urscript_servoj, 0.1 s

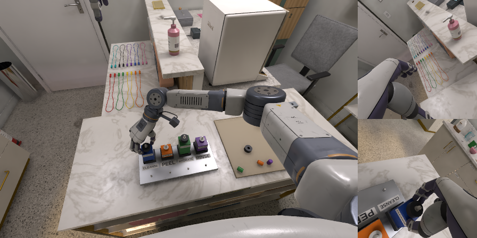R joints 70 18 -90 81 106 -63 -66, 466 49 118, 0 0 -100, -50 87 0, 40, tips 15 19 124, 23 74 125, 6 75 125, -10 41 66, -22 39 59. L joints 106 20 -65 78 66 -102 51, 620 80 560, 0 0 -100, -100 0 0, 96, tips 15 12 123, 21 -106 124, 4 -106 125, -13 -107 122, -28 -104 102. Torso joints 801. Base. Camera 125 -16 687, 62 -13 -77, -20 -98 0
servoj([1.2179, 0.3097, -1.5684, 1.4151, 1.8433, -1.0947, -1.1542]) # right
rq_move(148) # right
set_thumb([0.015, 0.019, 0.124]) # right
set_index([0.023, 0.074, 0.125]) # right
set_middle([0.006, 0.075, 0.125]) # right
set_ring([-0.010, 0.041, 0.066]) # right
set_little([-0.022, 0.039, 0.059]) # right
servoj([1.8476, 0.3569, -1.1280, 1.3620, 1.1603, -1.7823, 0.8835]) # left
rq_move(0) # left
set_thumb([0.015, 0.012, 0.123]) # left
set_index([0.021, -0.106, 0.124]) # left
set_middle([0.004, -0.106, 0.125]) # left
set_ring([-0.013, -0.107, 0.122]) # left
set_little([-0.028, -0.104, 0.102]) # left
set_torso([0.801])
set_base([0.000, 0.000, 0.0000])

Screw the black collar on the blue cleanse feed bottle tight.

servoj([1.2163, 0.2557, -1.5507, 1.3299, 1.8902, -1.2319, -1.3618]) # right
rq_move(175) # right
set_thumb([0.015, 0.024, 0.124]) # right
set_index([0.023, 0.069, 0.125]) # right
set_middle([0.006, 0.070, 0.125]) # right
set_little([-0.021, 0.039, 0.059]) # right
servoj([1.8490, 0.3545, -1.1281, 1.3628, 1.1603, -1.7840, 0.8862]) # left
set_base([0.000, 0.000, 0.0001])
